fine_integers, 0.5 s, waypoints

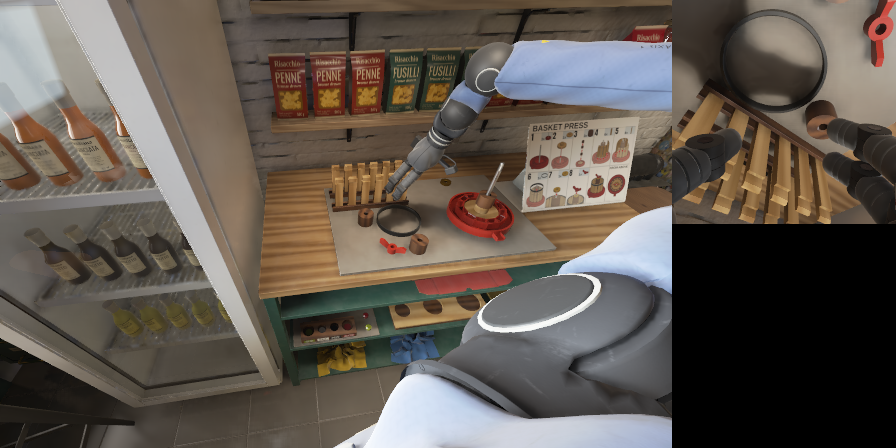R 558 -601 171, 37 7 -93, -19 98 0, 67, tips 0 -46 176, 15 44 178, -15 44 178. Base. Camera 121 -56 639, 60 -41 -68, -57 -82 0
55809,-60132,17142,-2599,27453,475,6750,0,-4592,17615,1517,4405,17790,-1517,4410,17802,0,0,0

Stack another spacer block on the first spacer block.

62257,-52913,9431,-7344,26573,1464,6815,0,-4622,17619,1517,4441,17795,-1517,4445,17807,0,0,2
